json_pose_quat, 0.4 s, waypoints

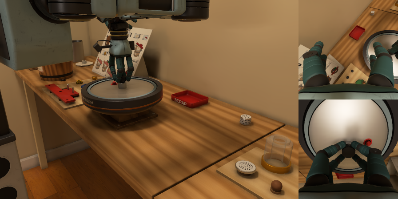R 342 2 945, 0 0 -100, 24 97 0, 11, tips 19 -13 130, 19 14 131, -19 17 131, -19 -17 131. L 485 143 1093, 53 -57 -63, -82 -52 -22, 112, tips 19 66 131, 19 -66 131, -19 -66 131, -19 66 131. Base. Camera -185 -729 1202, 62 69 -36, 74 -67 -2
{"right": {"position": [0.342, 0.002, 0.945], "rotation": [0.001, -0.121, -0.993, -0.002], "gripper": 0.011, "thumb": [0.019, -0.013, 0.130], "index": [0.019, 0.014, 0.131], "middle": [-0.019, 0.017, 0.131], "ring": [-0.019, -0.017, 0.131]}, "left": {"position": [0.485, 0.143, 1.093], "rotation": [0.115, 0.769, -0.474, 0.414], "gripper": 0.112, "thumb": [0.019, 0.066, 0.131], "index": [0.019, -0.066, 0.131], "middle": [-0.019, -0.066, 0.131], "ring": [-0.019, 0.066, 0.131]}, "base": [0.000, 0.000, 0.000]}

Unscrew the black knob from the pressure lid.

{"right": {"rotation": [0.001, -0.474, -0.880, -0.001], "gripper": 0.032, "thumb": [0.019, -0.024, 0.131], "index": [0.019, 0.025, 0.131], "middle": [-0.019, 0.024, 0.131], "ring": [-0.019, -0.024, 0.131]}, "left": {"position": [0.486, 0.142, 1.093], "rotation": [0.115, 0.768, -0.474, 0.414]}}
